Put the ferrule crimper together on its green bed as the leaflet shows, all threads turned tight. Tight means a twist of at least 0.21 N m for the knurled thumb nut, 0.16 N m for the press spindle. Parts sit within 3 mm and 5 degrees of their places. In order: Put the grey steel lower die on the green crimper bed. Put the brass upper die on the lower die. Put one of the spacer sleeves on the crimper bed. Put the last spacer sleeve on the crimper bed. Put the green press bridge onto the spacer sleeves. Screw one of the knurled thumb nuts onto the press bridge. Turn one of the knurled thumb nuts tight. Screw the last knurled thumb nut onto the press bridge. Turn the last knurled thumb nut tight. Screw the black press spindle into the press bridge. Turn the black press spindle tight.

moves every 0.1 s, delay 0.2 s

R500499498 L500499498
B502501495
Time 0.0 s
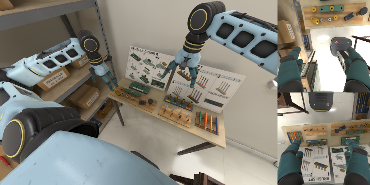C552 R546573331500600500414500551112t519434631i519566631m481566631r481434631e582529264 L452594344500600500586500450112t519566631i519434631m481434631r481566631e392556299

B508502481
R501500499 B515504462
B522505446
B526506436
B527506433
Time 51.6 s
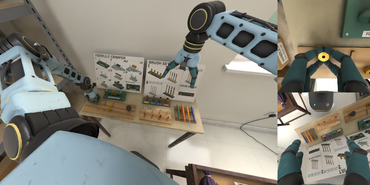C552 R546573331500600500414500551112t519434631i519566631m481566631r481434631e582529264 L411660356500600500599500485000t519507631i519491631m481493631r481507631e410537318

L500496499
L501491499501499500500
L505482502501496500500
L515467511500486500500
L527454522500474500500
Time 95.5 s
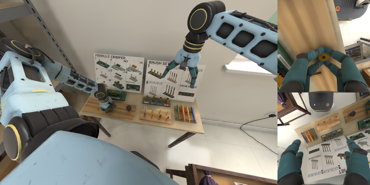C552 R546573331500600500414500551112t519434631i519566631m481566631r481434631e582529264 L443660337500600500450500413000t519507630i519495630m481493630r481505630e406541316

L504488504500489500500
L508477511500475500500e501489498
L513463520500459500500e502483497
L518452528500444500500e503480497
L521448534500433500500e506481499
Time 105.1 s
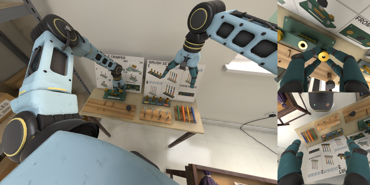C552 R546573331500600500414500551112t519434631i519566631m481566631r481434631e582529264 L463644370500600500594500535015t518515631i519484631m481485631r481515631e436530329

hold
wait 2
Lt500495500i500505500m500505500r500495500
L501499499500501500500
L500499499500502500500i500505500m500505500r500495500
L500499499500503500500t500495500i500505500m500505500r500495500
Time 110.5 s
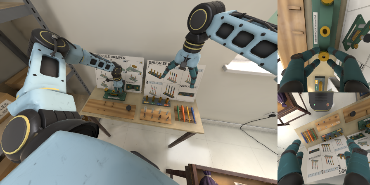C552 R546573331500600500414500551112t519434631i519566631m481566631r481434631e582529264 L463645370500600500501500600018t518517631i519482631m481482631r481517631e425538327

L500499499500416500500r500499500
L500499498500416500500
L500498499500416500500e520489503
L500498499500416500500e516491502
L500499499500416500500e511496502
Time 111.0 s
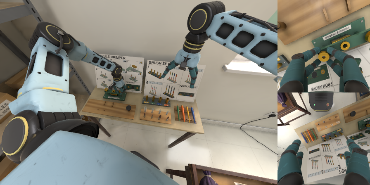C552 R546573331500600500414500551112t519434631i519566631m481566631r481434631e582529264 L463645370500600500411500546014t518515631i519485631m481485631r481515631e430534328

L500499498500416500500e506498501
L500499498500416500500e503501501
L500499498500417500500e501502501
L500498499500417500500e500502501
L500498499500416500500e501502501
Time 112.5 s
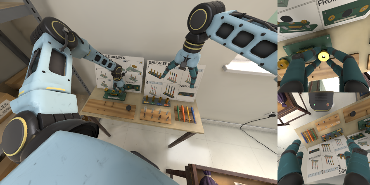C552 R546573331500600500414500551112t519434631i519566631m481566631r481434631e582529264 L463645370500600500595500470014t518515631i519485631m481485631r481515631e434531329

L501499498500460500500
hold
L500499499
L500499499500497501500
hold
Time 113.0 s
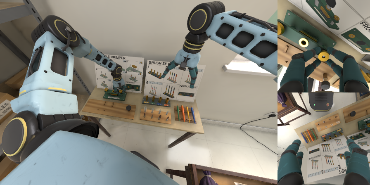C552 R546573331500600500414500551112t519434631i519566631m481566631r481434631e582529264 L463645370500600500590500543014t518515631i519485631m481485631r481515631e436530329

hold
hold
Lt500494500i500506500m500505500r500495500
L500499498501501500500
L500499498501502500500t500494500m500505500r500495500
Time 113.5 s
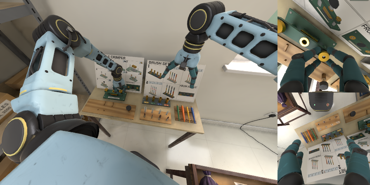C552 R546573331500600500414500551112t519434631i519566631m481566631r481434631e582529264 L463645370500600500589500545014t518515631i519485631m481485631r481515631e437530329

L500499498500504500500t500494500i500506500m500505500r500495500
L500499498500506500500t500499500i500506500m500505500r500495500
L500499498500511500500t500498499i500502499m500501499r500498499
L500499498500521500500t500493497i500508496m500508497r500491497
L501499499500534500500t500488495i500514493m500514493r500486493
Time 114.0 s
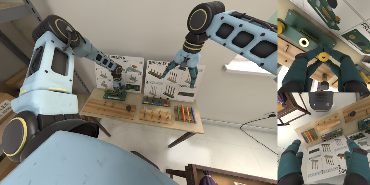C552 R546573331500600500414500551112t519434631i519566631m481566631r481434631e582529264 L463645370500600500591500543001t519509632i519491632m481490632r481510632e436530329

L501499498500551500500t500487494i500517491m500517492r500483491
L500498498500566500500r500485492
L500498498500575499500
L500498499500580499500
L500498499500582500500
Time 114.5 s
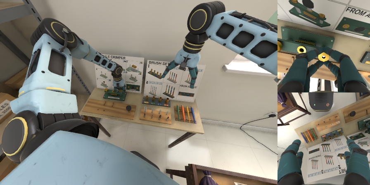C552 R546573331500600500414500551112t519434631i519566631m481566631r481434631e582529264 L463645370499600500600501496000t519505630i519493631m481494630r481506630e432533328

L501498499500583500500
L501498498500583500500
L501498498500583500500e493509499
L500498498500583499500e499502500
L500498498500583500500
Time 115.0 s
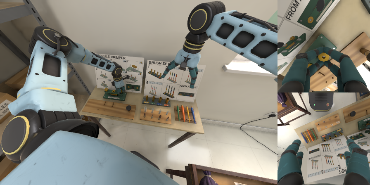C552 R546573331500600500414500551112t519434631i519566631m481566631r481434631e582529264 L463645370499600500545500411000t519505630i519493631m481494630r481506630e426537327

L500498498500583500500e503499501
L501498498500582500500
L500498498500582500500e502501501
L500498498500583500500e502501501
L500498498500583500500
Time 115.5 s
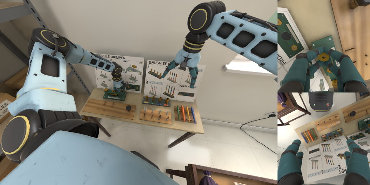C552 R546573331500600500414500551112t519434631i519566631m481566631r481434631e582529264 L463645370500600500441500419000t519505630i519493631m481494630r481506630e425538327

L500498498500583501500e504500502
L500498498500583501500
L500498498500583500500e505499502
L500498498500583500500
L500498498500583500500e502501501
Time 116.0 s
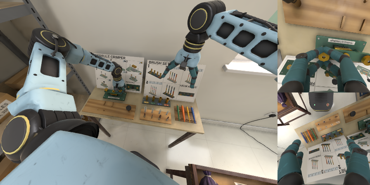C552 R546573331500600500414500551112t519434631i519566631m481566631r481434631e582529264 L463645370500600500401500515000t519505630i519493631m481494630r481506630e425538327

L500498498500583500500e503499501
L500498499500583500500
L500498499500583500500
L500498499501581500500
L500498499501573500500
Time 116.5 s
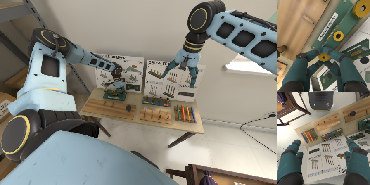C552 R546573331500600500414500551112t519434631i519566631m481566631r481434631e582529264 L463645370500600500467500595000t519505630i519493631m481494630r481506630e425538327

L500498499501560500500
L500498499500540500500
L500498499500522500500
hold
Lt499494497i500511495m500509496r500491496
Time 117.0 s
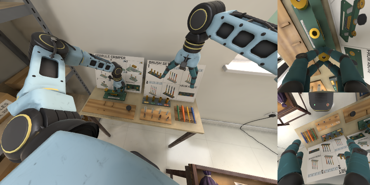C552 R546573331500600500414500551112t519434631i519566631m481566631r481434631e582529264 L463645370500600500554500584000t519505630i519493631m481494630r481506630e423541327

Lt499492497i500513494m500511495r500489495
Lt499491496i500514493m500512494r500487494
Li500515493m500513494
L500498499500499500500t499496497i500510495m500508496r500492496
L500498499500496500500t499504500i500500499m500499499r500502499
L500498499500484500500t499510500i500493500m500492500r500508500
L500498499501469500500t499509501i500492501m500491501r500509501e506496502
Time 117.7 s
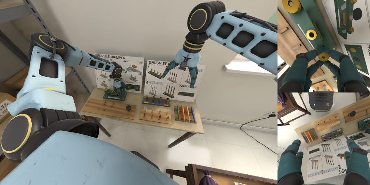C552 R546573331500600500414500551112t519434631i519566631m481566631r481434631e582529264 L463645370500600500561500579000t519505630i519493631m481494630r481506630e422541327

L501499498501450500500t500509501i500491501m500491501r500509501e511490503
L501499498500434500500t500504500r500507501e517485504
L500499498500424500500t500501500i500498500m500499500r500502500
L500499499500419500500
L500499499500417500500r500498500e518489504
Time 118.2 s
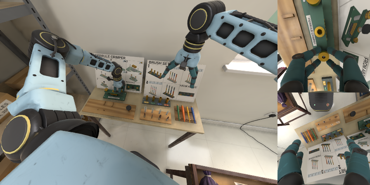C552 R546573331500600500414500551112t519434631i519566631m481566631r481434631e582529264 L463645370500600500522500598015t519516631i519485631m481484631r481516631e425539327

L500499498500416500500
L500499498500416500500
L500498498500416500500
L500498499500416500500
L500498499500416500500e509497502
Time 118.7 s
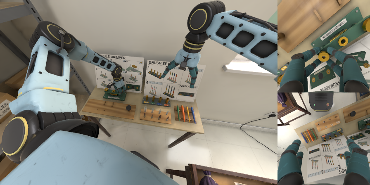C552 R546573331500600500414500551112t519434631i519566631m481566631r481434631e582529264 L463645370500600500424500565015t518515631i519484631m481484631r481515631e431533328

L500499499500416500500e504500501
L500499499500416500500e501502501
L500499498500416500500e502502501
L500499498500416500500e501502501
L500499498500416500500e499503501
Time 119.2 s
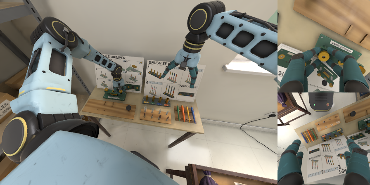C552 R546573331500600500414500551112t519434631i519566631m481566631r481434631e582529264 L463645370500600500408500461015t518515631i519484631m481484631r481515631e434531329

L500499498500416500500e500502501
L500499499500416500500e501502501
L500499499500416500500e501502501
L500499499500416500500e499502500
L500499498500416500500e500501500
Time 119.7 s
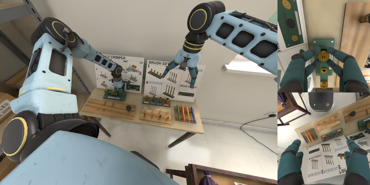C552 R546573331500600500414500551112t519434631i519566631m481566631r481434631e582529264 L463645370500600500494500400015t518515631i519484631m481484631r481515631e434532329

L500499498501416500500e501502501
L500499498501416501500e501502501
L501499498500416501500
L501499499500418500500e504500501
L501499499500427500500
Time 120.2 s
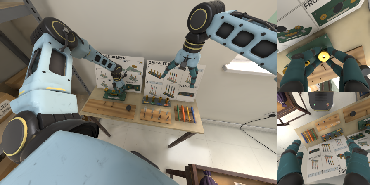C552 R546573331500600500414500551112t519434631i519566631m481566631r481434631e582529264 L463645370500600500586500450015t518515631i519484631m481484631r481515631e434531329

L501498499501440500500
L500498498501460500500
hold
L500499498500490500500
hold
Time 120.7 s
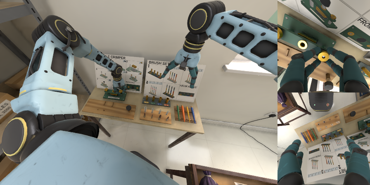C552 R546573331500600500414500551112t519434631i519566631m481566631r481434631e582529264 L463645370500600500593500538015t518515631i519484631m481484631r481515631e436530329

hold
hold
L500499499500501500500t500495500i500505500m500505500r500495500
L500499499500502500500
L500499499500503500500i500505500m500505500r500495500
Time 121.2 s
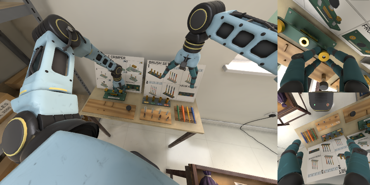C552 R546573331500600500414500551112t519434631i519566631m481566631r481434631e582529264 L463645370500600500589500546015t518515631i519484631m481484631r481515631e437530329

L501499499500504500500t500495500i500505500m500505500r500495500
L501499498500506500500t500495500i500505500m500505500r500495500
L500499498500511500500t500497500i500505500m500505500r500495500
L500499498500521500500i500503499m500503499r500497499
L500499498500534500500t500495497i500508496m500508496r500492496
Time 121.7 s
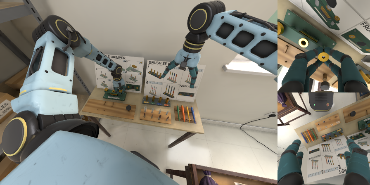C552 R546573331500600500414500551112t519434631i519566631m481566631r481434631e582529264 L463645370500600500591500541001t518509631i519491632m481490632r481509632e436530329

L500499498501551500500t500493496i500512494m500511494r500489494
L500499498501565500500
L500498499500575500500t500494497i500512494m500511495r500488494
L500498499500580500500t500493497i500513493m500512494r500487493
L501498499500582500500t500492496i500515492m500513493r500486492
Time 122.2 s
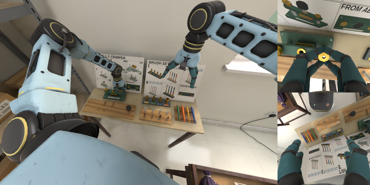C552 R546573331500600500414500551112t519434631i519566631m481566631r481434631e582529264 L463645370500600500599500486000t519506630i519493631m481494630r481507631e432532328

L501498499500583500500e488511498
L501498498500583500500m500513493
L501498498500583499500r500486493e493508499
L501498498500583499500e497505500
L500498498500583500500
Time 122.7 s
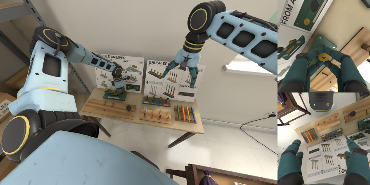C552 R546573331500600500414500551112t519434631i519566631m481566631r481434631e582529264 L463645370499600500534500406000t519506629i519493630m481494630r481507630e427537327

L500498498500583500500e502500501
L500498498500583500500
L500498498500583500500e504500502
L500498498500583500500
L500498498500583500500e502501501
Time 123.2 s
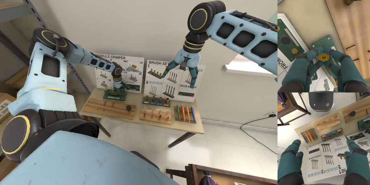C552 R546573331500600500414500551112t519434631i519566631m481566631r481434631e582529264 L463645370500600500432500426000t519506629i519493630m481494630r481507630e425538327

L500498498500582500500e503499501
L500498498500582500500
L500498498500583500500e505499502
L500498498500583501500
L500498498500583500500e502501501
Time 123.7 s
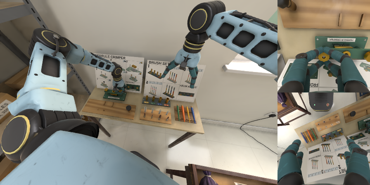C552 R546573331500600500414500551112t519434631i519566631m481566631r481434631e582529264 L463645370500600500403500525000t519506629i519493630m481494630r481507630e425538327

L500498498501583500500e502500501
L500498499500583500500
L500498499501583500500
L500498499500581500500
L500498499500573500500
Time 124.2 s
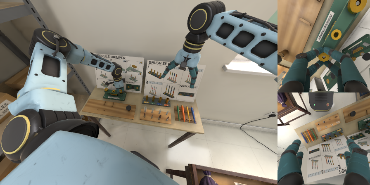C552 R546573331500600500414500551112t519434631i519566631m481566631r481434631e582529264 L463646370500600500478500598000t519506629i519493630m481494630r481507630e425538327

L500498499500560500500
L500498499501540500500
L500498499501522500500
hold
hold
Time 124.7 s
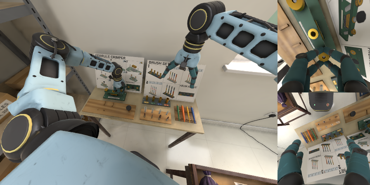C552 R546573331500600500414500551112t519434631i519566631m481566631r481434631e582529264 L463646370500600500557500582000t519506629i519493630m481494630r481507630e423541327

hold
hold
L500498499500499500500t499493497m500512494
L500498499500496500500t499498499i500507496m500506497r500493496
L500498499500484500500t499509501i500494499m500493500r500506500
L500498499500470500500t499516502i500485501m500484502r500515501e506496502
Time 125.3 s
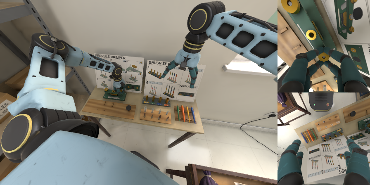C552 R546573331500600500414500551112t519434631i519566631m481566631r481434631e582529264 L463646370500600500561500579000t519506629i519493630m481494630r481507630e423541327

L500498499500452500500t500517501i500484501m500483501r500516501
L501498498500439500500i500485501m500485501r500515501e516486504
L501498498500431500500t500504500i500493500m500493500r500507500
L503498499500428500500i500498500m500498500r500502500e521485505
L503497501500426500500i500501500m500501500
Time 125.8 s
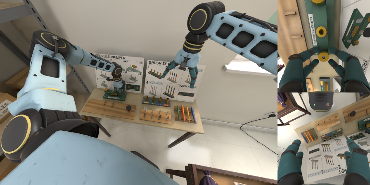C552 R546573331500600500414500551112t519434631i519566631m481566631r481434631e582529264 L463645370500600500516500599030t519523631i519477631m481477631r481522631e424540327

L503497503500426501500
L502496504500426501500
L500496505500426501500
L498496506500426500500
L496496506501425500500
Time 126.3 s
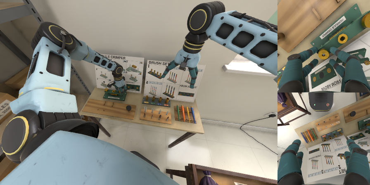C552 R546573331500600500414500551112t519434631i519566631m481566631r481434631e582529264 L464645371500600500427500569029t519523631i519477631m481477631r481523631e431535329

L494496505501425500500
L492496503500425500500e503498500
L491496500500426500500e497500499
L490497497500426500500e495499498
L490498494500426500500e494499498
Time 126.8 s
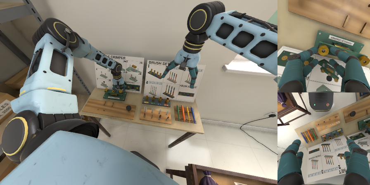C552 R546573331500600500414500551112t519434631i519566631m481566631r481434631e582529264 L462644374500600500403500477029t519523631i519477631m481477631r481523631e434532329

L491498492500425500500e494497497
L494498489500425500500e495496497
L496499488500425500500e495496497
L499499487500426500500e496497498
L501499487500426500500e497497498
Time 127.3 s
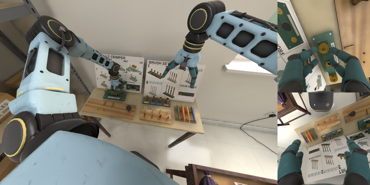C552 R546573331500600500414500550112t519434631i519566631m481566631r481434631e582529264 L458643372500600500465500406029t519523631i519477631m481477631r481523631e432531328

L503499487500426501500e500497499
L505499488500425501500e501497499
L507499489500425500500e503498500
L509499490500425500500e502501501
L511499492500426500500e503501501
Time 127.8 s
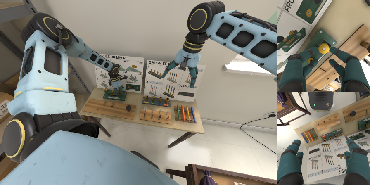C552 R546573331500600500414500551112t519434631i519566631m481566631r481434631e582529264 L459643368500600500558500419029t519523631i519477631m481477631r481523631e431529327

L512499494500427500500e507500502
L511499496500431500500e513498503
L510499498500437500500e518496504
L508499499500448500500e518495503
L507499500501460500500e516497503
